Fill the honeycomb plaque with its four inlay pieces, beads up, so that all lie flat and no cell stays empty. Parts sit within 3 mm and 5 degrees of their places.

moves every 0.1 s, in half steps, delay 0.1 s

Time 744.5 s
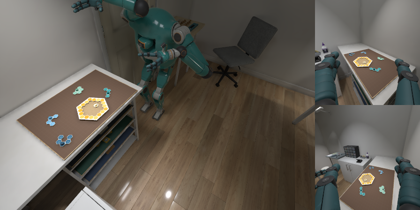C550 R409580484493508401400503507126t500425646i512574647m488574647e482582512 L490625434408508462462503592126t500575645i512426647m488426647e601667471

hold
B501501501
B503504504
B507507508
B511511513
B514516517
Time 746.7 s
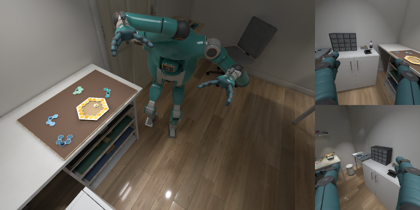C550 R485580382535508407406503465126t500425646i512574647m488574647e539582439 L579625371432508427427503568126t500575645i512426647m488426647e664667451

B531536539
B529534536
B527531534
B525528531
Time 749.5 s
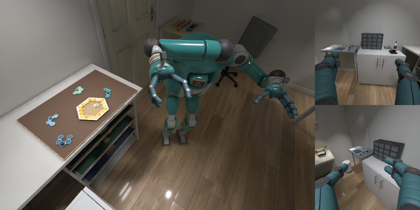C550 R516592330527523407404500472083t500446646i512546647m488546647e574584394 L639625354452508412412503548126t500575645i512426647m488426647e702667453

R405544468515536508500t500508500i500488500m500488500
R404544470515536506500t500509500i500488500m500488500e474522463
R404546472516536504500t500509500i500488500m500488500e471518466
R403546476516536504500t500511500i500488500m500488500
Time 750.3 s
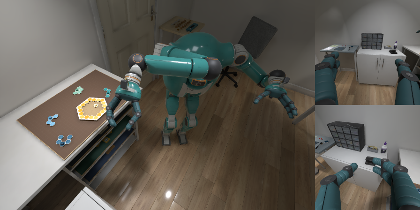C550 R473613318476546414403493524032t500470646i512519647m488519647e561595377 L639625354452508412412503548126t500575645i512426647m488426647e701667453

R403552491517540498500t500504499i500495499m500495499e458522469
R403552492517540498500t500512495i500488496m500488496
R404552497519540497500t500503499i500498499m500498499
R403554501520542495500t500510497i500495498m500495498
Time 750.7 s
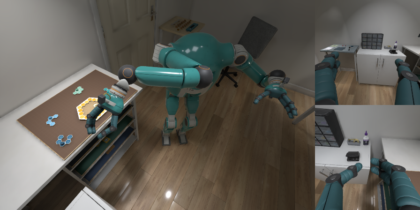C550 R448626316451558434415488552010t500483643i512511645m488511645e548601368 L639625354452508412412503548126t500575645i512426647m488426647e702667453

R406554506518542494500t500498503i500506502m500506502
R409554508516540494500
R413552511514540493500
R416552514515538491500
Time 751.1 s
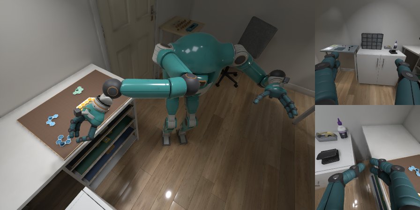C550 R430636318439567457431484571013t500484645i512514646m488514646e537606364 L639625354452508412412503548126t500575645i512426647m488426647e702667453

R421550518515536491500
R427550519513534491500
R435550521511532490500
R439548522509530490500e421524501
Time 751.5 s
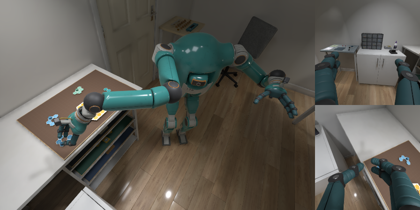C550 R411648323435575484454478586016t500483646i512516646m488516646e516615360 L639625354452508412412503548126t500575645i512426647m488426647e702667453

R443546523508528492500e425520504
R449544522506524491500e426522508
R456544520506522491500e431524512
R460538519506520493500
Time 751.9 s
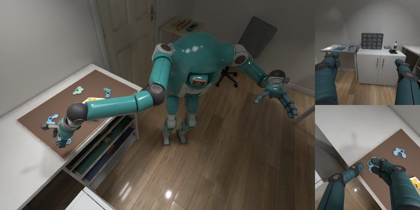C550 R400658328439579501470475592016t500483646i512516646m488516646e500620362 L639625354452508412412503548126t500575645i512426647m488426647e701667453

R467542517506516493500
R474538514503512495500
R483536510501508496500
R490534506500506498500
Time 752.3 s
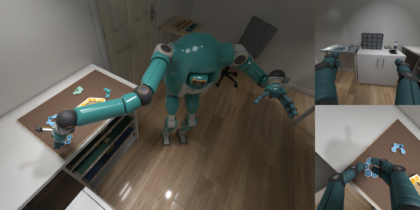C550 R393666332443582511480473594016t500483646i512516646m488516646e489624364 L639625354452508412412503548126t500575645i512426647m488426647e701667453

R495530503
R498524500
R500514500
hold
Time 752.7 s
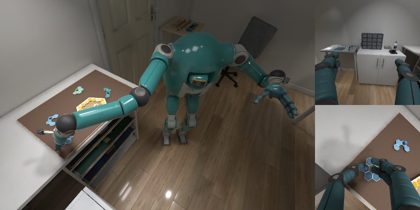C550 R392672332444582513482473595016t500483646i512516646m488516646e488627365 L639625354452508412412503548126t500575645i512426647m488426647e701667453

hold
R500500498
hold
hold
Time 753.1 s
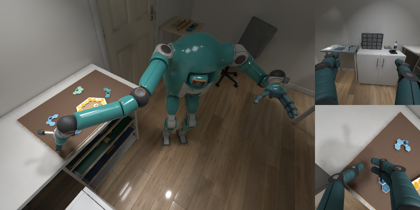C550 R392672332444582512482473595016t500483646i512516646m488516646e488627365 L639625354452508412412503548126t500575645i512426647m488426647e701667453

hold
R504498509499498496500
R507498520500494490500
R516496537500490482500e516470492
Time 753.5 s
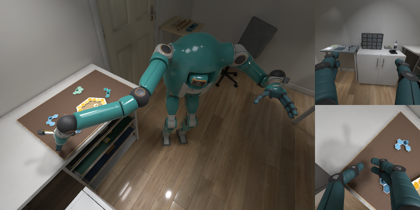C550 R393672334446583512480474594016t500483646i512516646m488516646e489626365 L639625354452508412412503548126t500575645i512426647m488426647e701667453

R522494553500486473500
R523498557501486471500
R520504552502486474500
R512510534502490484500
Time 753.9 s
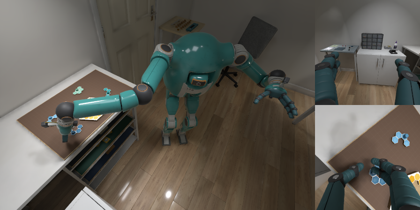C550 R398672344461592507466478592016t500483646i512516646m488516646e491619364 L639625354452508412412503548126t500575645i512426647m488426647e701667453

R506514516500496492500
R503512505
hold
hold
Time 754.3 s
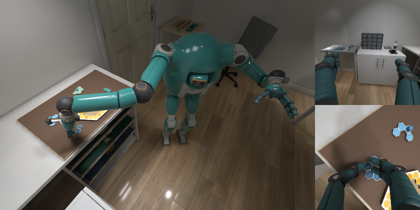C550 R399674347466594506462480590016t500483646i512516646m488516646e491619364 L639625354452508412412503548126t500575645i512426647m488426647e701667453

hold
hold
R501504502502500499500
R502508507
R502514507
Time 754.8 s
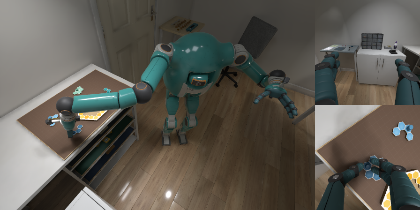C550 R399675348467594507462480590016t500483646i512516646m488516646e491619364 L639625354452508412412503548126t500575645i512426647m488426647e701667453

R501516502
R500516500
R500514500
R500510500
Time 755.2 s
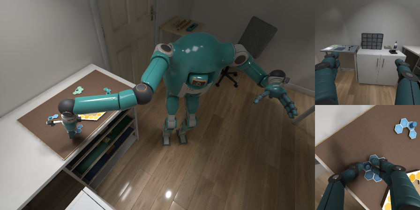C550 R399679348467594507462480590016t500483646i512516646m488516646e491621364 L639625354452508412412503548126t500575645i512426647m488426647e701667453

Rt500505500i500496500m500496500
R500502500t500506500
R500502500t500506500i500495500m500495500
Ri500495500m500498500
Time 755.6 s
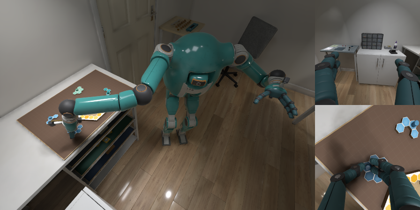C550 R399679348467594507462480590009t500487646i512512646m488513647e491622364 L639625354452508412412503548126t500575645i512426647m488426647e701667453

Rt500500499i500495500m500500499
Ri500495500m500500499
Ri500495500
Rt500503499i500499499m500498499
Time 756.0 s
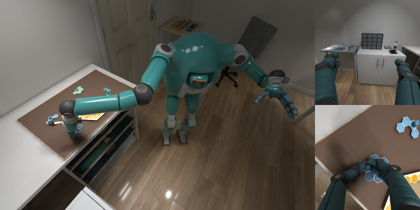C550 R399679348467594507462480590007t500487645i512507647m488514646e491622364 L639625354452508412412503548126t500575645i512426647m488426647e701667453

Rt500507498i500498498m500495499
Rt500510496i500496497m500493497
Rt500509496m500492497
Rt500508497m500491497
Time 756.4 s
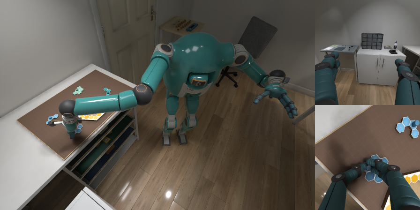C550 R399679348467594507462480590002t500490645i512503644m488514646e491622364 L639625354452508412412503548126t500575645i512426647m488426647e701667453

hold
Rt500507497
Rm500490497
R500498500
R500488500
R500472502502498500500e500478498
R504460509502486500500
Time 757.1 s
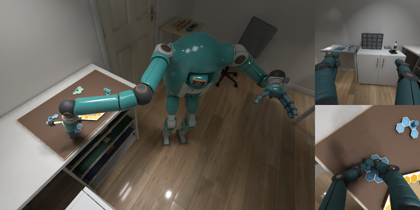C550 R399678348467594507462479590001t500490645i512502644m488514647e491620364 L639625354452508412412503548126t500575645i512426647m488426647e701667453

R509456521500470500500
R515468531500454500500
R516486535500446500500
R518498535500442500500e518460500
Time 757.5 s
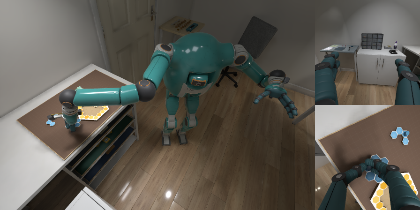C550 R402670353466594499441479578001t500490645i512502644m488514647e497612362 L639625354452508412412503548126t500575645i512426647m488426647e702667453

R518500537502440500500e507458504
R517500539502440500500
R515502539502440500500
R516498537500440500500
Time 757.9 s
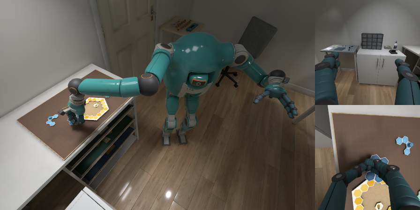C550 R406670361470594484413479545001t500490645i512502644m488514647e497604363 L639625354452508412412503548126t500575645i512426647m488426647e701667453

R516500537500440500500
R515500539502440500500
R516500537502440500500e469474515
R516500535502440500500
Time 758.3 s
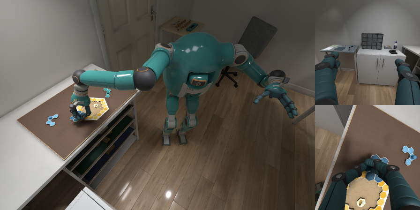C550 R409670369479594473402479504001t500490645i512502644m488514647e492598366 L639625354452508412412503548126t500575645i512426647m488426647e701667453

R518500537502440500500
R516500537500440500500
R516502537500440498500
R516500537502440500500
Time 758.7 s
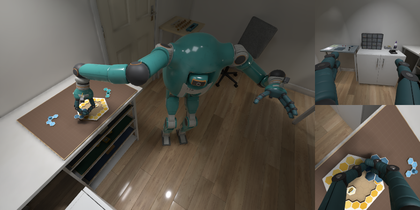C550 R414670376493594466410479462001t500490645i512502644m488514647e484596370 L639625354452508412412503548126t500575645i512426647m488426647e702667453

R516500537502442500500
R516500535500442500500
R514500534500440500500e469494519
R516500535502440500500e473492518
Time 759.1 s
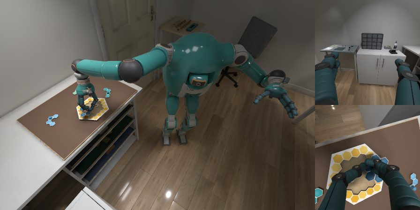C550 R417670384508594467435479427001t500490645i512502644m488514647e478595373 L639625354452508412412503548126t500575645i512426647m488426647e702667453

R516502535502442500500t500507497i500499500m500489496e478500513
R515506531500446500500e481504510
R512508526500454500500
R508512516500470500500
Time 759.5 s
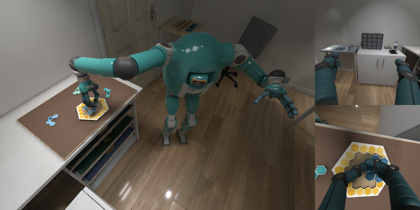C550 R421671391520594473470479407001t500490645i512502644m488514647e474596375 L639626354452508412412503548126t500575645i512426647m488426647e702667453

R502514507500486500500
R501512502
hold
R500500500
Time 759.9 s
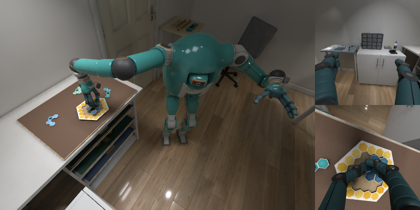C550 R422673392523594475479479404001t500490645i512502644m488514647e473597376 L639625354452508412412503548126t500575645i512426647m488426647e702667452

hold
hold
R499504498
R499510496500498498500
R499512496
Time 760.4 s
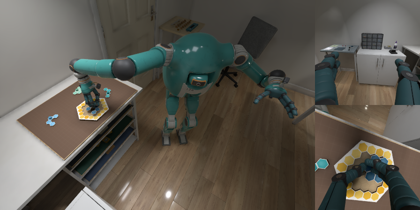C550 R422674392524594475479480404001t500490645i512502644m488514647e472597376 L639625354452508412412503548126t500575645i512426647m488426647e702667453

R500512498
hold
hold
hold
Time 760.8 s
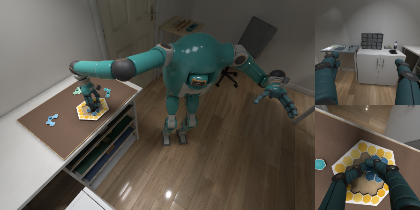C550 R422676392524594475480480404001t500490645i512502644m488514647e472598376 L639625354452508412412503548126t500575645i512426647m488426647e702667453

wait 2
R500502502500498500500
R500506502
R500508502
R500508500
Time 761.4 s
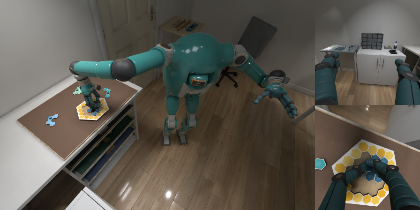C550 R422677392524594475481480404001t500490645i512502644m488514647e472598376 L639625354452508412412503548126t500575645i512426647m488426647e702667453

R500506500
hold
hold
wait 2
Rt500503499m500494498
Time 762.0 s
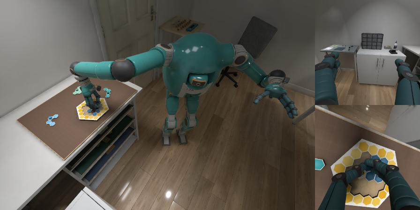C550 R422677392524594475480480404001t500490645i512502644m488514647e472599376 L639625354452508412412503548126t500575645i512426647m488426647e702667452

R498502500t500501500m500499500
Rt500498500i500502500m500502500
Rt500497500i500503500m500503500
R500500498t500496500i500505501m500504500
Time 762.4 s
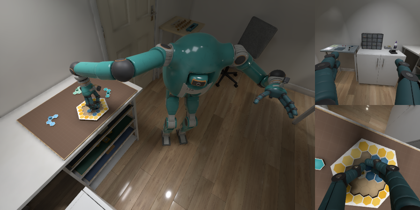C550 R422678392524594475480480404004t500488645i512502644m488516647e471599376 L639625354452508412412503548126t500575645i512426647m488426647e702667452

R500498498t500494500i500511501m500506500
R500492498t500494500i500512502m500503500
R500488500i500510502m500499500
R500484500i500506502m500498500
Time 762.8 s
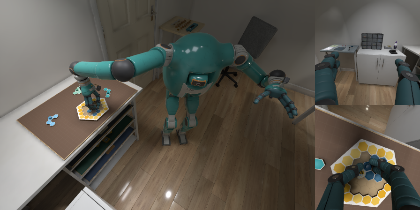C550 R422676392524594475480480404019t500481645i512515646m488520647e472598376 L639625354452508412412503548126t500575645i512426647m488426647e702667452

R500480500i500504501
R500478500
R500480500
R500486500
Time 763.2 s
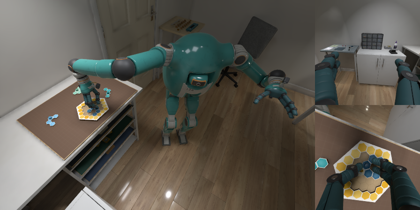C550 R422672392524594475480480404021t500481645i512518647m488519647e473596376 L639625354452508412412503548126t500575645i512426647m488426647e702667452

R500492500
hold
hold
hold
R498492501499502498500t500502500i500498500m500498500
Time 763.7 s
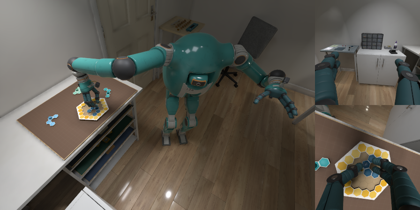C550 R422671392524594475480480404021t500481645i512518647m488519647e473596376 L639625354452508412412503548126t500575645i512426647m488426647e702667452

R492486508499508496500t500505499i500496499m500495499
R478488521496520493500t500501500i500499500m500498500
R465494533492532490500
R452498544491542485500m500501500
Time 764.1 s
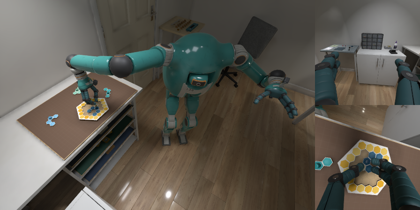C550 R418669394525592471470479407015t500483645i512516646m488516647e470595378 L639625354452508412412503548126t500575645i512426647m488426647e702667453

R446500551487548485500
R446500553485552486500
R446500553484552488500
R446502553483552487500
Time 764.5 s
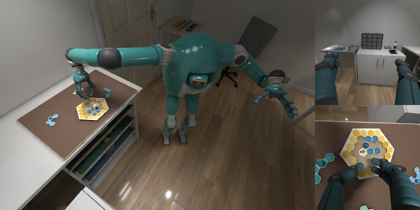C550 R407668404521586454437476426017t500482645i512517646m488516646e456596391 L639625354452508412412503548126t500575645i512426647m488426647e702667453

R448502553480552489500
R448502551481552493500
R448502551481552495500
R448500551480552497500
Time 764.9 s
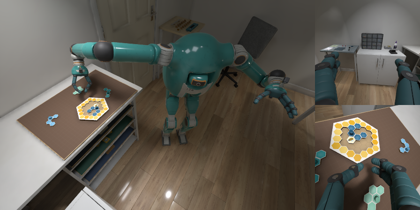C550 R394668416503576435411473464017t500482645i512517646m488516646e445596409 L639625354452508412412503548126t500575645i512426647m488426647e702667453

R448502551480552499500
R449504549479552501500
R454506544481548503500
R465512535485538502500
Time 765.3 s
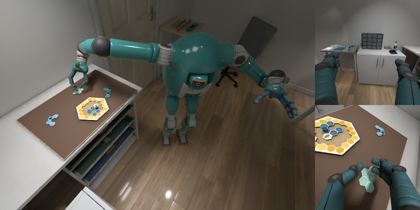C550 R383669426480567428404471500017t500482645i512517646m488516646e441597417 L639625354452508412412503548126t500575645i512426647m488426647e702667453

R475518525491526502500
R486520513496514501500
R495518505
R500510500
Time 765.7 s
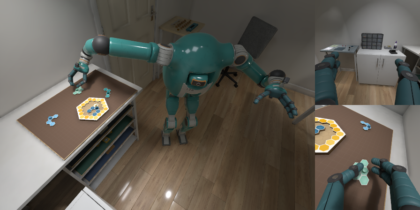C550 R378673430467562428406471517017t500482645i512517646m488516646e439598423 L639625354452508412412503548126t500575645i512426647m488426647e702667453

R500504498
hold
hold
hold
R500508498
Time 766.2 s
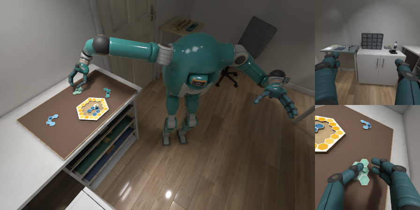C550 R379673430468562428406471517017t500482645i512517646m488516646e439598423 L639625354452508412412503548126t500575645i512426647m488426647e702667452

R501514494
R501518496
R500520500
R500520500
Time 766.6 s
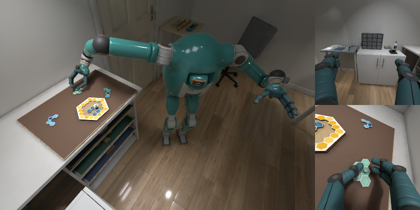C550 R379676429468562428406471517017t500482645i512517646m488516646e439598424 L639625354452508412412503548126t500575645i512426647m488426647e702667453

R500516500
R500510500
Rt500504500i500496500m500496500
R500504500i500495500m500495500
